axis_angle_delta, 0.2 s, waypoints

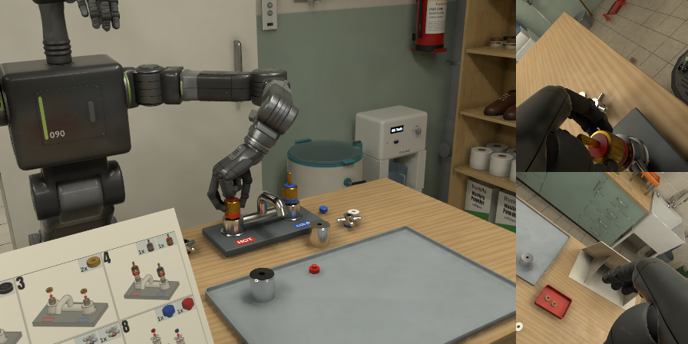R 436 39 1340, 0 0 -100, 100 0 0, 96, tips 15 -12 123, 21 106 124, 4 106 125, -13 107 122, -28 104 102. L 465 259 938, 0 -1 -100, 17 99 -1, 26, tips 12 -26 124, 23 -67 125, 5 -68 125, -10 -43 56, -22 -42 51. Camera 1453 -177 1402, -84 43 -34, 46 88 -4

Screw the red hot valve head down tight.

right position: 0.0 -0.1 0.0; rotation: 0.55 -0.74 -0.39 0.1
left position: -0.1 -0.1 0.1; rotation: 0.07 0.00 -1.00 4.7; gripper: 1.4; thumb: 0.1 -0.3 0.0; index: 0.0 -0.1 0.0; middle: 0.0 0.0 0.0; ring: 0.0 0.0 0.0; little: 0.1 0.0 0.0
